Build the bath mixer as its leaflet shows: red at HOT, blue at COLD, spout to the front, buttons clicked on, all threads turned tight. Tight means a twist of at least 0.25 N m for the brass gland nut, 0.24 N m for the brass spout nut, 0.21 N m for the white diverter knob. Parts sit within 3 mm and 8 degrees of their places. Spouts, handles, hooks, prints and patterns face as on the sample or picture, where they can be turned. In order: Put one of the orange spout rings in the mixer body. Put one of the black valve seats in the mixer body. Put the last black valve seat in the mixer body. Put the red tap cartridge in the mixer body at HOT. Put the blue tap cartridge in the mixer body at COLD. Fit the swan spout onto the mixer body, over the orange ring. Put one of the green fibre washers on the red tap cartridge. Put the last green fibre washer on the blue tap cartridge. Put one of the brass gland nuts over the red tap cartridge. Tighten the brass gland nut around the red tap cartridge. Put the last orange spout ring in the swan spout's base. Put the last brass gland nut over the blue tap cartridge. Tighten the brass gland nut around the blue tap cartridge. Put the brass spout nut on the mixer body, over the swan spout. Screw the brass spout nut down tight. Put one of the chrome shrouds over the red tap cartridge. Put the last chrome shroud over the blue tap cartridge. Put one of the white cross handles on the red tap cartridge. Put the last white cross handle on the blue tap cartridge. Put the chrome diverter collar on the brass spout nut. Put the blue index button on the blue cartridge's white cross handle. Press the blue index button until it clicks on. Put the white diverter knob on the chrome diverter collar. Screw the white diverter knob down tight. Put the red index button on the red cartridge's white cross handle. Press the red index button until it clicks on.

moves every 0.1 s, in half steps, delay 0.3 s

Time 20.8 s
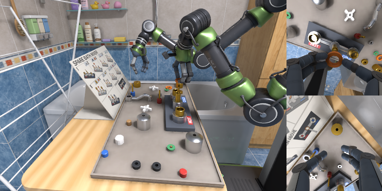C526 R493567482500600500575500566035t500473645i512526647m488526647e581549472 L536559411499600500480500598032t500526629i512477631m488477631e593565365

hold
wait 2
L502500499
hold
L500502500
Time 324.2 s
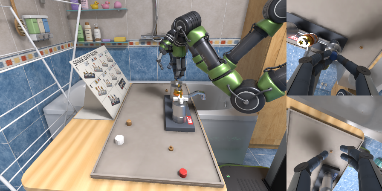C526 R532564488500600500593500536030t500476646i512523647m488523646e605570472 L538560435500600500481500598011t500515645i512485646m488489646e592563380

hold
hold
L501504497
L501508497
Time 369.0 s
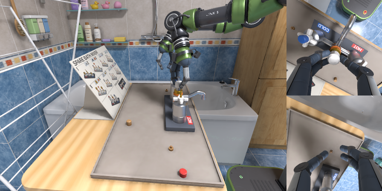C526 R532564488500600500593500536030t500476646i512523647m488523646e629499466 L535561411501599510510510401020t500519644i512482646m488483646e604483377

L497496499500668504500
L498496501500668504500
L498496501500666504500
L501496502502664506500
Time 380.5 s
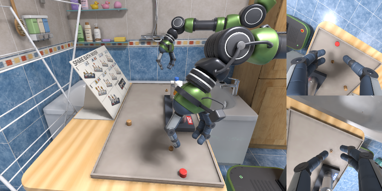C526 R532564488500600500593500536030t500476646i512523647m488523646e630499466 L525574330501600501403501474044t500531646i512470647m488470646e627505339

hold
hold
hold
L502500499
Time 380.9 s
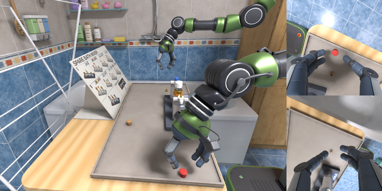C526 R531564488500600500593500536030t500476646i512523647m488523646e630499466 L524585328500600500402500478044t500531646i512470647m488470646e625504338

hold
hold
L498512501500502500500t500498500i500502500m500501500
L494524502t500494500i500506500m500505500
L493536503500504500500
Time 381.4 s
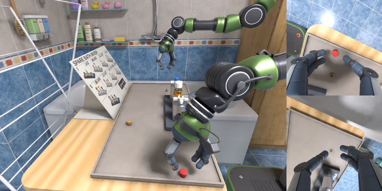C526 R532564488500600500593500536030t500476646i512523647m488523646e630499466 L524585328499600500402499478044t500531646i512470647m488470646e625504338

L491538504t500494500i500506500m500505501
L493532503500504500500t500494500i500506500m500504501
L498526501t500494500i500506500m500505500
L500514500t500494500i500506500m500506500
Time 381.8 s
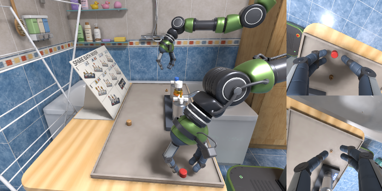C526 R532564488500600500593500536030t500476646i512523647m488523646e630499466 L523590329500600500402500480033t500525646i512475647m488475647e622503338

Lt500494500i500506500m500506500
Lt500494500i500506500m500506500
Lt500494500i500506500m500506500
Lt500494500i500506500m500506500
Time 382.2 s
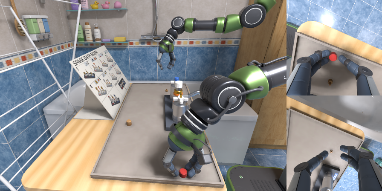C526 R532564488500600500593500536030t500476646i512523647m488523646e630499466 L523593329500600500402500481019t500518646i512482647m488481647e619502337

Lt500498499i500502499m500502499
Lt500495497i500504498m500504498
Lt500491496i500507497m500507497
Lt500491496i500507497m500507497
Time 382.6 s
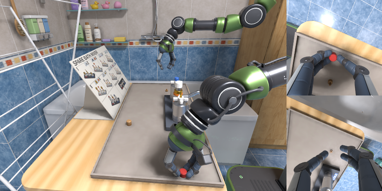C526 R532564488500600500593500536030t500476646i512523647m488523646e630499466 L523593329500600500402500481013t500515647i512485648m488484648e619502337

Li500507497
hold
hold
hold
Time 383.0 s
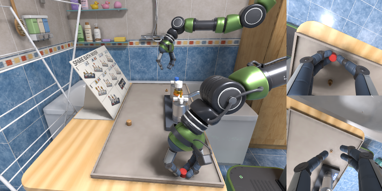C526 R532564488500600500593500536030t500476646i512523647m488523646e630499466 L523593329500600500402500481011t500514645i512486647m488485647e619502337

hold
L503498501
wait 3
L503476507
L505452518500502500500
L508424544500508500500
L514408570500514500500
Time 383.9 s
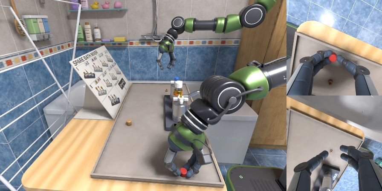C526 R532564488500600500593500536030t500476646i512523647m488523646e630499466 L523593329500600500402500481011t500514645i512486647m488485647e620502338

L518402598500518500500
L522400618500520500500
L524404630501520497500
L524408636502520499500
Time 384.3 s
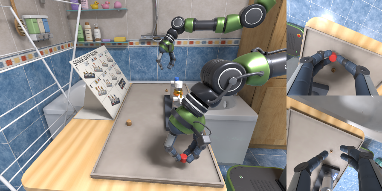C526 R532564488500600500593500536030t500476646i512523647m488523646e630499466 L524581337499600500401499486011t500514645i512486647m488485647e626505340

L523412639502520499500
L524416641500522500500
L527420642500522500500
L527424642500522500500
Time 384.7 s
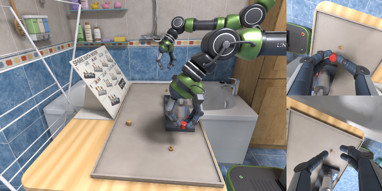C526 R532564489500600500593500536030t500476646i512523647m488523646e629499466 L527567357500600500400500497011t500513645i512486647m488485647e631506345

L524434630502522499500
L520448614502520499500
L514472582502516499500
L512494553
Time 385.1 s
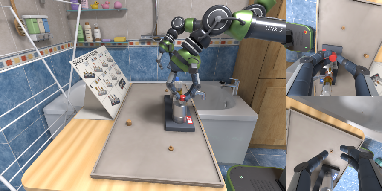C526 R532564489500600500593500536030t500476646i512523647m488523646e629499466 L531555379499600500400499508011t500513645i512486647m488485647e631506350

hold
L504506511
hold
hold
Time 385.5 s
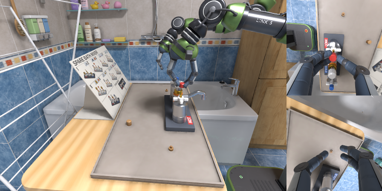C526 R532564489500600500593500536030t500476646i512523647m488523646e630499466 L532552390500600500401500515011t500513645i512486647m488485647e630505353

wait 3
L500504496501500497500
L499510492
L498518490
L499524492501500497500
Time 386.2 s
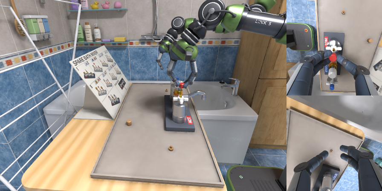C526 R532564489500600500593500536030t500476646i512523647m488523646e630499466 L532553390500600500401500515011t500513645i512486647m488485647e630505353

L500526494
L501524497
L501520497
L504518499
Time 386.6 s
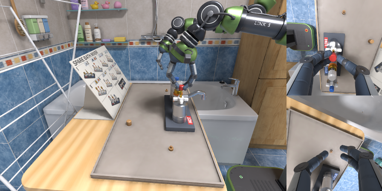C526 R532564489500600500593500536030t500476646i512523647m488523646e630499466 L532556389502600501401501515011t500513645i512486647m488485647e629505353

L504518499
L504518499
L502514499
hold
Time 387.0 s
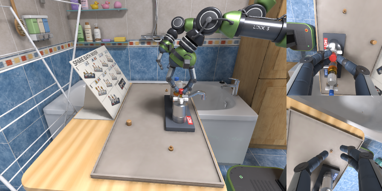C526 R532564489500600500593500536030t500476646i512523647m488523646e630499466 L532559389502600501401502515011t500513645i512486647m488485647e629505353

hold
hold
hold
L501502497
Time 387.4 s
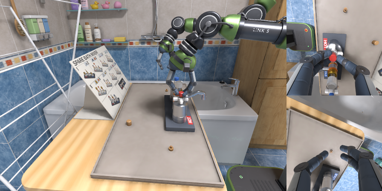C526 R532564489500600500593500536030t500476646i512523647m488523646e630499466 L532561389502600501401502515011t500514645i512486647m488485647e629505353

L501506497
L501508497
hold
hold
L504500499
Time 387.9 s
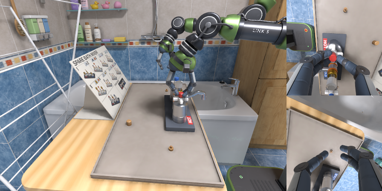C526 R532564489500600500593500536030t500476646i512523647m488523646e630499466 L532562389502600501401502515011t500514645i512486647m488485647e629505353

hold
hold
Lt500495498i500506498m500505498
L502498499t500498499i500502499m500502499
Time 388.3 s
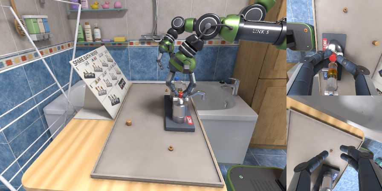C526 R532564489500600500593500536030t500476646i512523647m488523646e630499466 L532562389502600501401502515011t500513645i512486647m488485646e629505353

Lt500501500i500499500m500499500
Lt500502500i500498500m500498500
Lt500503500i500497500m500497500
Lt500504500i500496500m500496500
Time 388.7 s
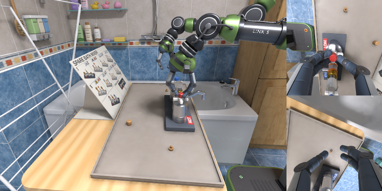C526 R532564489500600500593500536030t500476646i512523647m488523646e630499466 L532562389502600501401502515013t500515645i512485647m488484646e629505353

Lt500506500i500494500m500495500
Li500496500m500497500
Lm500499500
hold
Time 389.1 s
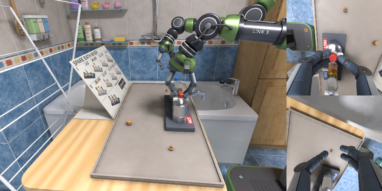C526 R532564489500600500593500536030t500476646i512523647m488523646e630499466 L532562389502600501401502515022t500519645i512481647m488480647e629505353

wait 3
L501490497
L501482497
L501470497
L506464498
L520470497499500503500
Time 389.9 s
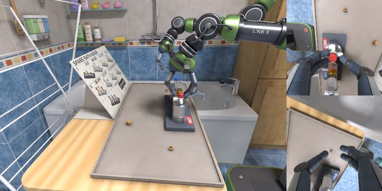C526 R532564489500600500593500536030t500476646i512523647m488523646e630499466 L532562389502600501401502515026t500522645i512479647m488479647e629505353

L536482495
L543494494
L538502494499500503500
L525508497
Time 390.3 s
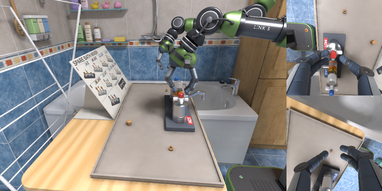C526 R532564489500600500593500536030t500476646i512523647m488523646e630499466 L533557389501600501401501515026t500522645i512479647m488479647e631505353

L514516497
L506518498
L504520499
L502518499
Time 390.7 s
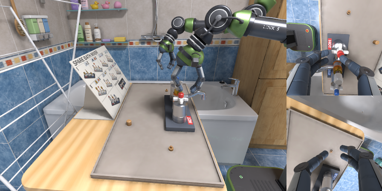C526 R532564489500600500593500536030t500476646i512523647m488523646e630499466 L538558388500600500401500515026t500522645i512479647m488479647e635507351

L504524499t500501501
L506528498
L507532497t500503502
L507534497
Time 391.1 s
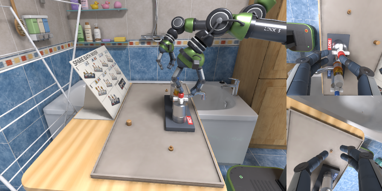C526 R532564489500600500593500536030t500476646i512523647m488523646e629499466 L538559388499600500401499515025t500521644i512479647m488479647e635507351

Lt500505503
L509530496
Lt500507504
Lt500508504
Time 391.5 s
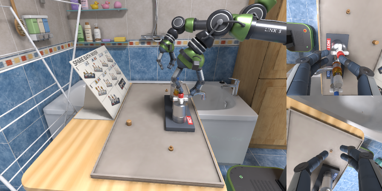C526 R532564488500600500593500536030t500476646i512523647m488523646e629499466 L537560389497600501401497515023t500519644i512479647m488479647e635507351

Lt500509504
L511526496t500514504i500496500m500496500
L511508496t500525503i500487500m500487500
L511486496t500533502i500484500m500484500
L509462490499496492500t500534501
L509438479500490494500t500522500
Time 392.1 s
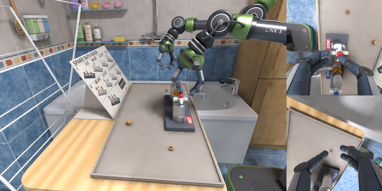C526 R532564488500600500593500536030t500476646i512523647m488523646e629499466 L538560388497600501401497515026t500520644i512477647m488477647e636507351

L529422446499476498500t500497499
L555426408500460500500t500488500
L575442373500448500500t500488500
L583460354500440500500
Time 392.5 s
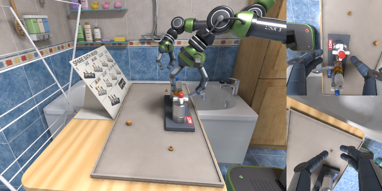C526 R531564489500600500593500536030t500476646i512523647m488523646e629499466 L539555387500600500401500513073t500553646i512463647m488463647e636508350

L580482356499440498500
L569500373499446498500
L550516408499458498500
L533524442497472499500
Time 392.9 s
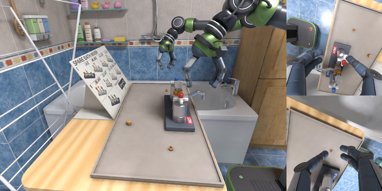C526 R532564489500600500593500536030t500476646i512523647m488523646e630499466 L549546369500600501401500487061t500540646i512462647m488462647e648510344

L519522471
hold
hold
hold
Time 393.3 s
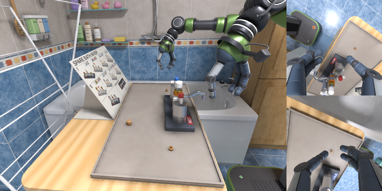C526 R532564488500600500593500536030t500476646i512523647m488523646e629499466 L556548355500600501406500466060t500540646i512462647m488462647e656511341

hold
hold
hold
hold
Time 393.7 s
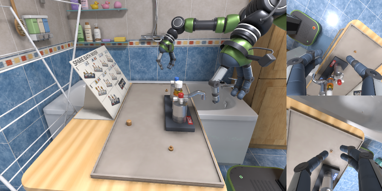C526 R532564488500600500593500536030t500476646i512523647m488523646e629499466 L557549354500600500407500464060t500540646i512462647m488462647e656511341

hold
hold
hold
hold
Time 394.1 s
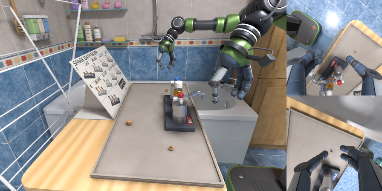C526 R532564488500600500593500536030t500476646i512523647m488523646e629499466 L557549354500600500407500464060t500540646i512462647m488462647e656511341

hold
hold
hold
hold
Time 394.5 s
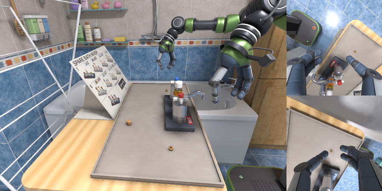C526 R532564488500600500593500536030t500476646i512523647m488523646e629499466 L557549354500600500407500464060t500540646i512462647m488462647e656511341

done
